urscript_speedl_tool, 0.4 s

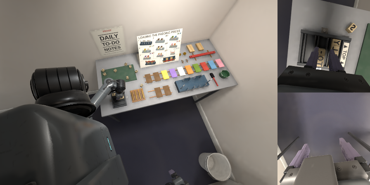R 219 783 -266, 0 100 0, 41 0 -91, 94. L -188 882 306, -28 96 -7, -22 0 97, 32. Base. Head 66 69. Camera 1739, 0 93 36, 100 0 0

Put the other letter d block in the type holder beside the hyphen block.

speedl(in_tool([0.000, 0.000, 0.000, 0.00, 0.00, 0.00]), a=5) # right
rq_move(0) # right
speedl(in_tool([-0.061, 0.173, -0.035, 0.06, -0.17, 0.28]), a=5) # left
rq_move(131) # left
set_base([0.000, 0.000, 0.000])
set_head([0.00, 0.00])
